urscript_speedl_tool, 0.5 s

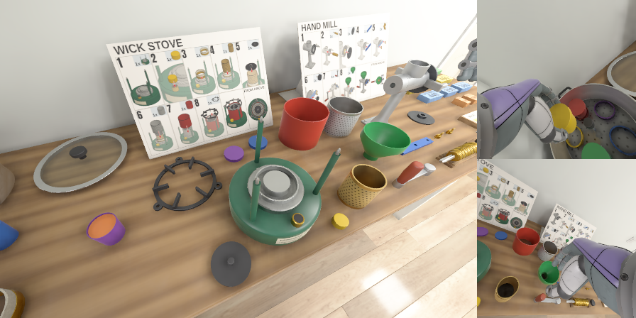R 355 117 259, 0 100 0, -5 0 100, 40, tips 15 19 125, 24 74 125, 7 74 125, -10 40 66. L -734 234 229, 0 100 0, 26 0 -97, 52, tips 14 -13 124, 24 -79 125, 7 -80 125, -10 -43 56. Base. Head 3 47. Camera 1270, 0 73 68, 100 0 0

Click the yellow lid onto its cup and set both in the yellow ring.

speedl(in_tool([0.000, 0.000, 0.000, 0.00, 0.00, 0.00]), a=5) # right
rq_move(150) # right
set_thumb([0.000, 0.000, 0.000]) # right
set_index([0.000, 0.000, 0.000]) # right
set_middle([0.000, 0.000, 0.000]) # right
set_ring([0.000, 0.000, 0.000]) # right
speedl(in_tool([-0.034, 0.004, 0.127, 0.01, -0.17, 0.00]), a=5) # left
rq_move(156) # left
set_thumb([-0.002, 0.037, 0.013]) # left
set_index([0.000, -0.019, 0.004]) # left
set_middle([0.000, -0.018, 0.007]) # left
set_ring([0.000, 0.000, 0.000]) # left
set_base([0.000, 0.000, 0.000])
set_head([0.00, 0.00])
